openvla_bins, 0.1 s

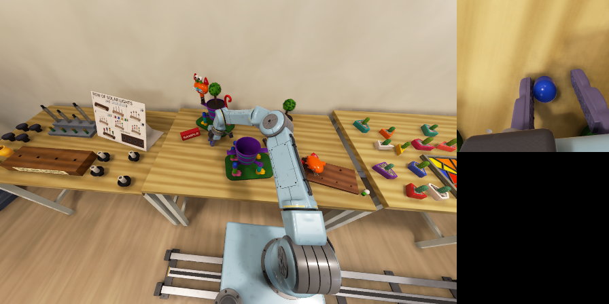R -97 -48 912, -36 71 61, -42 -71 57, 39. Base. Camera 693, 0 -63 -78

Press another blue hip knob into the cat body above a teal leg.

128 128 128 128 128 128 139 128 128 128
